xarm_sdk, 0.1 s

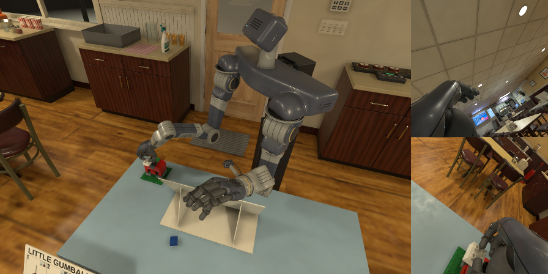R 523 -154 147, 1 0 -100, 77 -64 1, 8, tips 18 31 106, 18 62 108, 7 45 64, -10 42 57, -22 42 52. L 467 390 448, 89 24 -38, -36 -9 -93, 96, tips 15 12 123, 21 -106 124, 4 -106 125, -13 -107 122, -28 -104 102. Base. Camera 592 721 955, -32 -72 -61, -92 38 3
right.set_servo_cartesian([522.9, -153.5, 147.4, 179.6, -0.5, 50.1])
right.set_gripper_position(71)
right.move_thumb(17.9, 30.7, 106.3)
right.move_index(18.1, 62.4, 107.8)
right.move_middle(6.7, 44.9, 63.9)
right.move_ring(-10.2, 42.3, 57.2)
right.move_little(-21.8, 41.6, 51.8)
left.set_servo_cartesian([467.1, 389.9, 448.0, -112.0, 0.2, -74.9])
left.set_gripper_position(850)
left.move_thumb(15.0, 12.0, 123.1)
left.move_index(21.1, -105.7, 124.2)
left.move_middle(4.0, -106.2, 125.3)
left.move_ring(-12.5, -106.9, 121.6)
left.move_little(-28.2, -104.4, 102.2)
base.move(0.0, 0.0, 0.0)

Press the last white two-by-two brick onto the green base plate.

right.set_servo_cartesian([477.1, -174.9, 158.0, 179.8, -0.2, 50.0])
right.set_gripper_position(0)
right.move_thumb(17.9, 36.7, 103.3)
right.move_index(18.8, 55.3, 104.6)
right.move_middle(6.8, 45.1, 62.9)
right.move_ring(-10.4, 42.6, 56.0)
right.move_little(-21.8, 41.6, 50.8)
left.set_servo_cartesian([466.8, 389.8, 448.3, -112.0, 0.2, -74.9])
